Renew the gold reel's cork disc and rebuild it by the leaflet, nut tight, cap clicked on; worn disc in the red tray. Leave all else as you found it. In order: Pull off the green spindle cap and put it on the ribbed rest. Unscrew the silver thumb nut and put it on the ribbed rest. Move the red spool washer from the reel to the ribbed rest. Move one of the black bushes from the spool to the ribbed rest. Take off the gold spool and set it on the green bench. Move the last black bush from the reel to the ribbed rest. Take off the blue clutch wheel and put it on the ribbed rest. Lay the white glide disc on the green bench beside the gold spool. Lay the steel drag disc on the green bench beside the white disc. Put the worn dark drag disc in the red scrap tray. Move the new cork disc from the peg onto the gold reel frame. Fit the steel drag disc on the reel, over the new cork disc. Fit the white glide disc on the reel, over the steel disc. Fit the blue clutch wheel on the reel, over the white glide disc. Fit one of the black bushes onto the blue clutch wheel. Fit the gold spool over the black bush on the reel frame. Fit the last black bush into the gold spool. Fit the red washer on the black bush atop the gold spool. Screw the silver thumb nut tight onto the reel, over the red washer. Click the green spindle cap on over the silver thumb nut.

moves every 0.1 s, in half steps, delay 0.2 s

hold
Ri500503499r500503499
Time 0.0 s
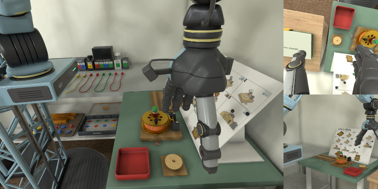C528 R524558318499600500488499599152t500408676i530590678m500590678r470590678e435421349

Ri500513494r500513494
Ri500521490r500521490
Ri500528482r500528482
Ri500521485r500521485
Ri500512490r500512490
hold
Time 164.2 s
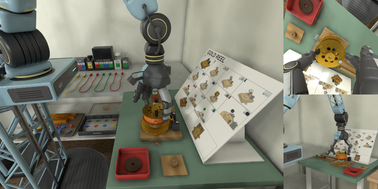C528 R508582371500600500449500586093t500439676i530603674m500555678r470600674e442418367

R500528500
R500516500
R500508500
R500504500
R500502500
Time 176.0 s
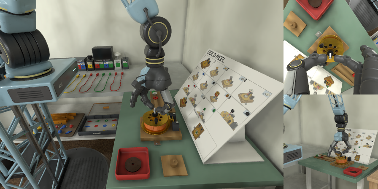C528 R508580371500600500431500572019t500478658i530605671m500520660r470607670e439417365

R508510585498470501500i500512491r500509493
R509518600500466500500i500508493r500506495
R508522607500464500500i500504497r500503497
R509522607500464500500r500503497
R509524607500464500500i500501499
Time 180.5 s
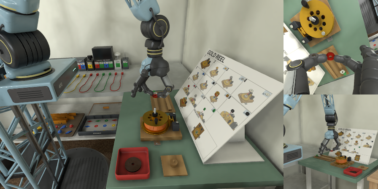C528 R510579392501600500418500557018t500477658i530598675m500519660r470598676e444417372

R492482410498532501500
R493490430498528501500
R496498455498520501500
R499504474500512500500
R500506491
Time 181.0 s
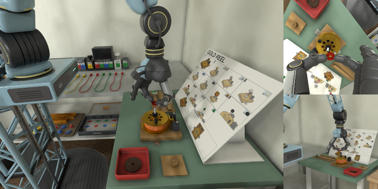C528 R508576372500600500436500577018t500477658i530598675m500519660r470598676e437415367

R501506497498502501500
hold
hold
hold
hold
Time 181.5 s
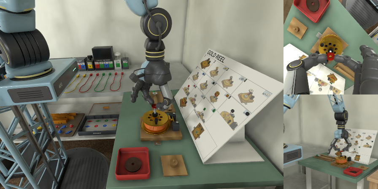C528 R508577370500600500438500578018t500477658i530598675m500519660r470598676e438416367

R500504500
R500508500502500499500
R500510500
hold
R498504501
R498504501
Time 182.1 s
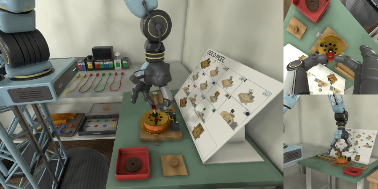C528 R508578370500600500438500578018t500477658i530598675m500519660r470598676e438416366

hold
R500502500
hold
hold
R500506500
R500512500
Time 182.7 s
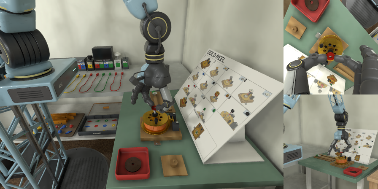C528 R508579370500600500438500578018t500477658i530598675m500519660r470598676e439417366

R500522500
R500526500
R500524500
R500516500
R500508500
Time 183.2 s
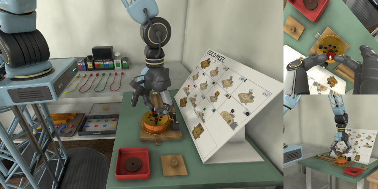C528 R508583370500600500438500578018t500477658i530598675m500519660r470598676e443419365

R500504500
hold
R500502500
hold
hold
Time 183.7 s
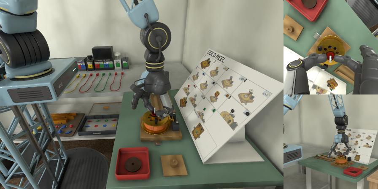C528 R508585370500600500438500578018t500477658i530598675m500519660r470598676e444420364

R500500500t500502499m500497499
Rt500501500m500499500
Rt500499500m500501500
R500496500
R500482500t500498500m500502500
R499468503t500497500i500508496m500504500r500508496
R499464507500496500500t500498500i500516491r500516491
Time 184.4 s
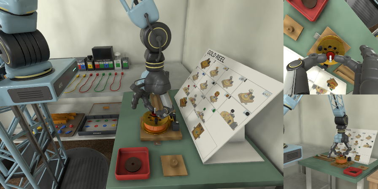C528 R508584370500600500438500578020t500477658i530598675m500520660r470598676e443419365

R501472515500490500500t500500499i500516490m500502500r500516490
R503484539500482500500i500512492r500512492
R505496564500474500500i500506495r500506495
R507506588500468500500i500507495r500507495
R508512598500464500500
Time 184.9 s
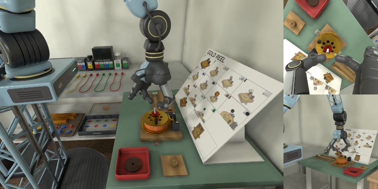C528 R508578378500600500429500571024t500475657i530614666m500522660r470613666e439416368

R508516603500464500500t500500501i500505496r500505496
R508516603500464500500i500505496r500505496
R508516603500464500500i500505496r500505496
R508516603500462500500i500505496r500505496
R508518603500462500500i500505495r500505495
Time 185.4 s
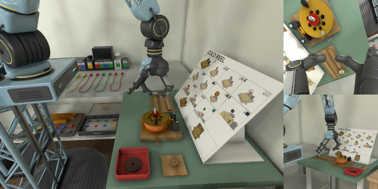C528 R510581403500600500411500545024t500475658i530619662m500522660r470618663e448419376

R507518601502464499500i500504496r500505496
R507518601502464499500i500504496r500504496
R506520595500464500500r500503497e542522542
R504526578500468500500r500505496e541524538
R503530556502474499500r500503497
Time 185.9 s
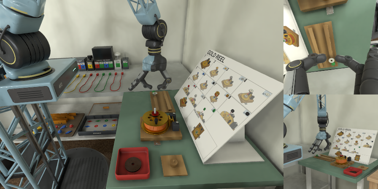C528 R512586428500600500401500514024t500475658i530620661m500522660r470621660e459424385

R502526532502484499500
R501520515500490500500r500504496
R501512506r500503497
R501508502502498499500i500505496
hold
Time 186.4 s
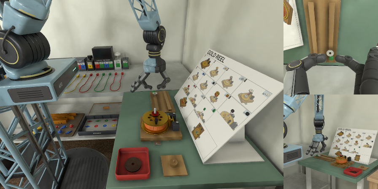C528 R513592437500600500400500500024t500475658i530621660m500522660r470620661e465428389

Rr500503497
Ri500501499
Rr500503497
Rr500503497
R499508503r500506494
R501524506
R502534508
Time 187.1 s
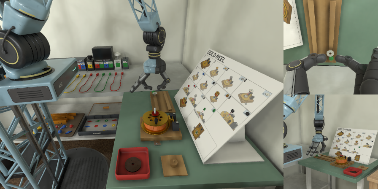C528 R513593437500600500400500499024t500475658i530625657m500522660r470618663e466429389

R502532504498500501500
R501520502t500504500m500497500
R501512502500502500500t500505500m500495500
hold
Rt500504500m500495500
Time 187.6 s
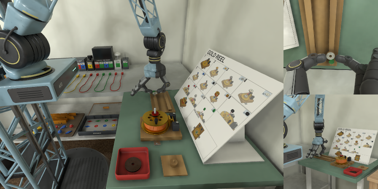C528 R513599438500600500400500499021t500477658i530625657m500521660r470619662e470433392

R499500498t500500499m500498499r500505495
Rt500501498i500497503m500495497r500503497
Ri500494505r500501500
Rt500503498i500493506m500495498r500499501
R500496500i500494505r500499501
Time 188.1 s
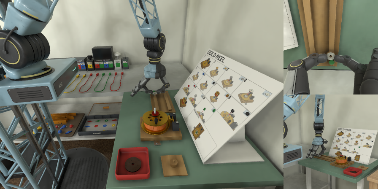C528 R513600438500600500400500500017t500478658i530624658m500519660r470618663e470433392

R500488500t500504498i500493505m500495498r500497502
R500482500i500493505m500494498r500496503
R500478500t500505498i500492505m500493497r500495503
R499474498500502500500i500492505m500492497r500493505
R498464492i500492505r500492505
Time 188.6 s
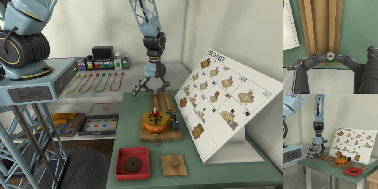C528 R513597438500600500400500500017t500478658i530613666m500519660r470615665e468432391

R497454470500504500500t500506497i500492505r500492505
R495448440500504500500i500492505r500493504
R494452414500506500500i500493504r500493504
R491462395500506500500i500495503m500492496r500493503
R492470388501506502500
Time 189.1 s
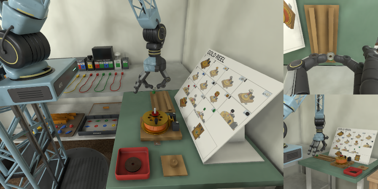C528 R513588432500600500400500503017t500478658i530603673m500519660r470605671e461426386

R491472385501506502500i500498501r500495502
R492474386500508500500i500499500r500496502
R492474386498508501500
R492474386498506501500
R493472385500506500500i500498501
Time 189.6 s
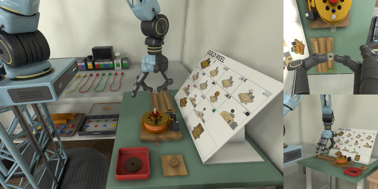C528 R511580405500600501400500508017t500478658i530597676m500519660r470597675e447420371

R491476393500506500500
R493482403498508501500
R494492423
R495500449498504501500
R498506472
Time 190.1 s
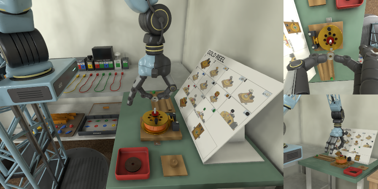C528 R508573375500600500401500515017t500478658i530595676m500519660r470595676e434417359

R501506488
R500504496
R500502500
hold
hold
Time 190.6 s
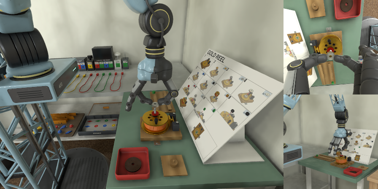C528 R508574370500600500401500516017t500478658i530595676m500519660r470595676e434417357

hold
R498504501
R499510503
R499510503
R501508502
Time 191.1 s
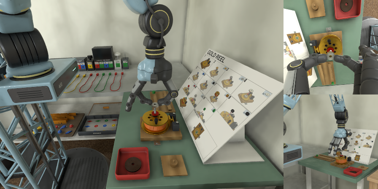C528 R508575370500600500401500516017t500478658i530595676m500519660r470595676e435418357

R500506500
R500506500
hold
hold
hold
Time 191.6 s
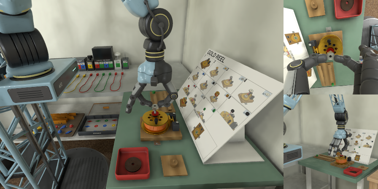C528 R508577371500600500401500516017t500478658i530595676m500519660r470595676e436418357

R500510500
R500518500
R500522500
R499516498
R500510500
R500506500
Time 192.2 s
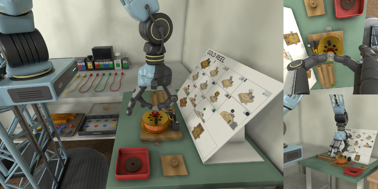C528 R508580370500600500401500516017t500478658i530595676m500519660r470595676e438420356

hold
hold
R499502498502544499500t500508496i500502499m500487494r500502499
R499502498502588499500t500511494m500482491
R499502498500612500500i500500499r500501500
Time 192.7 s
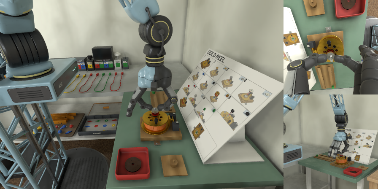C528 R508581370500600500402500517017t500478658i530595676m500519660r470595676e439420356

R499500498500614500500t500512494i500499500r500499500
R499500498500614500500
R499502498500614500500
R499502498500614500500
R497502499502614499500
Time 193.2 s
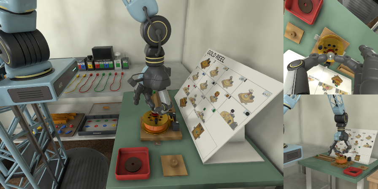C528 R508581370500600500458500591017t500478658i530595676m500519660r470595676e441417367

R497502499502614499500
R497502499502614499500
R497502499500614500500
R498502501500614500500
R498502501500614500500
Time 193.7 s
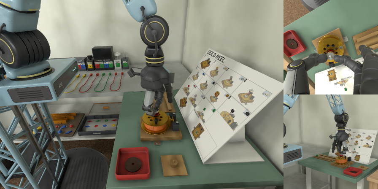C528 R508581370500600500561500579017t500479658i530595676m500519660r470595676e444416380

R498502501502614499500
R498502501502614499500e513502549
R498502501500614500500
R498502501500614500500
R498502501500612500500
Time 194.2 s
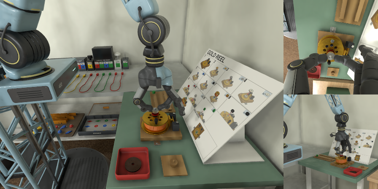C528 R508581370500600500600500492017t500479658i530595676m500519660r470595676e447416392

R499502503502612499500
R499502503502614499500
R501502502500614500500
R501502502500614500500
R501502502500612500500
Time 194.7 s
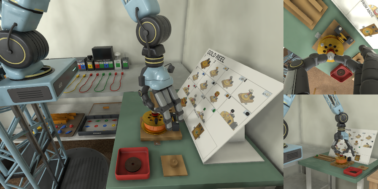C528 R508581370500600500547500412017t500479658i530595676m500519660r470595676e450417403

R500502500502612499500
R502502499500610500500
R502502499500608500500
R503502501500606500500
R502502499502608499500
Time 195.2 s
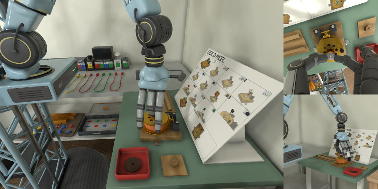C528 R508581370500600500463500407017t500479659i530595676m500519660r470595676e452420412

R502502499502608499500
R502502499500608500500
R502502499500608500500
R502502499500608500500
R501502497500606500500
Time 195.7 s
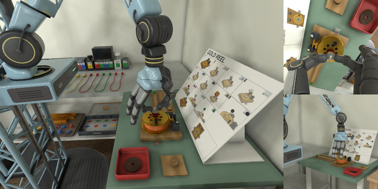C528 R508581370500600500401500485017t500479659i530595676m500519660r470595676e456426428

R501500497500602500500t500510495i500499500m500484492
R499500498500580500500t500504498m500493497e516532548
R499500498502552499500t500499500i500501500m500499500
R499502498500524500500i500501500m500501500
R499502498500508500500t500499500
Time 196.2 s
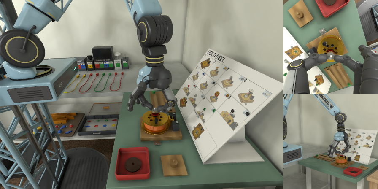C528 R508581370500600500418500557017t500478659i530595676m500519660r470595676e460433441

Rt500498500m500502500
Rt500497500i500502499m500503500r500502499
Rt500496500m500505500
Rt500497500i500509495m500503500r500510495
R500500500500486500500t500499500i500517490m500501500r500519490
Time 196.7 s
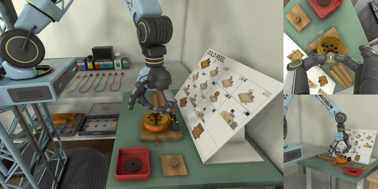C528 R508581370500600500420500560022t500476659i530597675m500522660r470596675e461434441

R500500500500448500500i500520488r500520488
R502500499500414500500i500519487r500516489
R500500500500400500500t500501500i500512491r500512491
R500500500498398501500i500508494r500508493
R500498500498396501500r500505496
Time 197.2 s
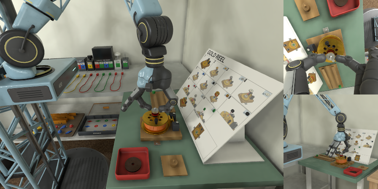C528 R508582370500600500401500514025t500475659i530620661m500523660r470619662e458429433

R499498498500394500500
R499498498500394500500i500501499r500503497
R499500498500394500500r500505496
R501500502500394500500
R500500500500394500500
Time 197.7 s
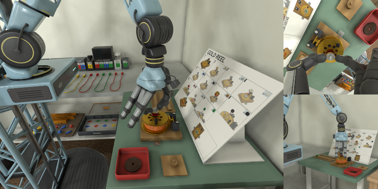C528 R508582370500600500430500429024t500475659i530624657m500523660r470622660e454422419

R500498500500394500500r500501499
R500498500500392500500
R500500500500390500500
R499500498500390500500
R498500501500390500500
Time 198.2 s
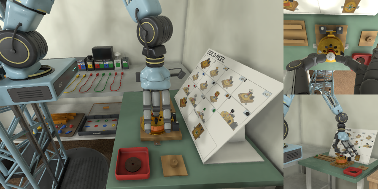C528 R508581370500600500518500402024t500475659i530625657m500523660r470625657e451418406

R500500500500388500500
R500500500500388500500
R500500500500388500500
R500500500500390500500
R500500500500390500500
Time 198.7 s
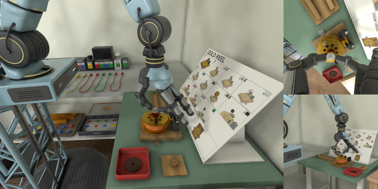C528 R508581370500600500592500461024t500475659i530625657m500523660r470625657e448416394

R500498500500390500500
R498498501500388500500
R498500501500388500500
R500500500500388500500
R500500500500390500500
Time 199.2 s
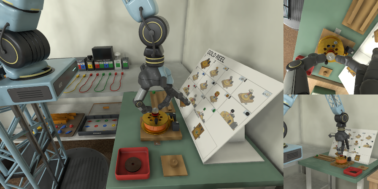C528 R508581370500600500588500548024t500475659i530625657m500523660r470625657e446416386

R500500500500390500500t500500499e490502465
R499500498500388500500
R500500500500388500500
R499500498500390500500
R500502500500390500500
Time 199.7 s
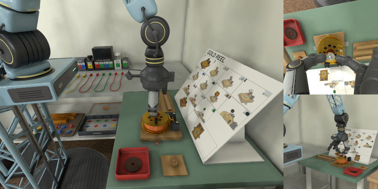C528 R508581370500600500508500600024t500475658i530625657m500523660r470625657e443416375

R500500500499388498500
R500500500499388498500
R500500500498390501500
R500502500498396501500t500501500m500498500
R500500500500422500500t500505500m500495500
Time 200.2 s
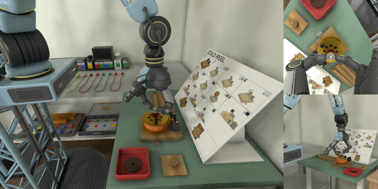C528 R508581370500600500421500562024t500475658i530625657m500523660r470625657e441418364

R497500499500452500500m500495500
R500500500500478500500m500495500
Rt500501499m500497499
Rt500504497i500495504m500491495r500495504
Rt500508494i500493506m500485491r500493506
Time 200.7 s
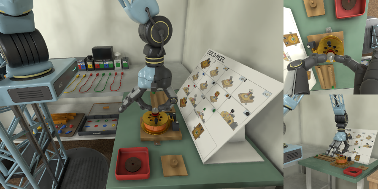C528 R508581370500600500401500515019t500478659i530625657m500520661r470625657e439420356

Rt500510494i500493506m500483490r500493506
R500500500500520500500t500511495i500492506m500482491r500492506
R501500502500560500500i500492506r500492506
R501500502502594499500t500511494i500492506r500492506
R501500502502608499500i500492505r500492505
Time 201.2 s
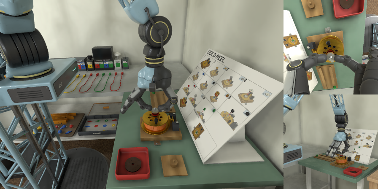C528 R508581370500600500405500532019t500477658i530614665m500520660r470615665e440419358

R501500502500610500500i500492505r500492505
R501500502501612502500i500492505r500492505
R502500499500612500500i500492505r500492505
R502500499502612499500i500493504r500492504
R500500500500612500500
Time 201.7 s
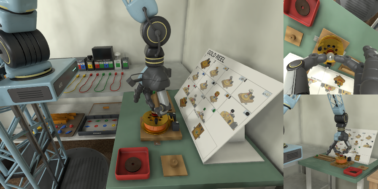C528 R508581370500600500474500596019t500478658i530603673m500520660r470603672e442417370

R502500499500612500500
R500500500500612500500i500498501r500497501
R500500500502612499500
R499502498502612499500
R499500498500612500500
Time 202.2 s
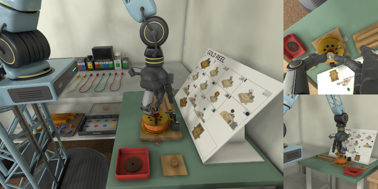C528 R508581370500600500566500575019t500478658i530598675m500520661r470596676e444416381

R499500498500612500500
R499502498500612500500
R499502498502612499500
R499502498502612499500
R499502498500612500500e514506551
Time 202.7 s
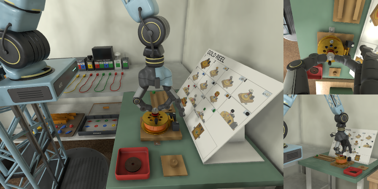C528 R508581370500600500599500485019t500478658i530598676m500520661r470596676e447416391

R497502499501612502500
R497502499500610500500
R497502499500610500500
R497502499500612500500
R497502499500612500500
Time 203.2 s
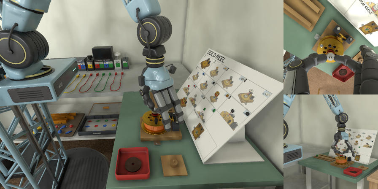C528 R508581370500600500542500409019t500478658i530598676m500520661r470596676e450418403

R497502499500610500500
R498502501500606500500
R498502501502606499500
R498502501502606499500
R498502501500606500500
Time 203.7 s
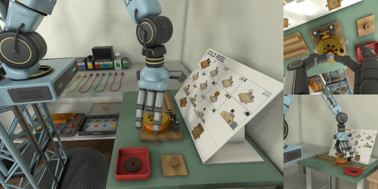C528 R508582370500600500457500410019t500478658i530598676m500520661r470596676e453420413

R501502502501606502500
R501502502501606502500e520530564
R501502502500604500500
R501502502500602500500
R501502502500602500500
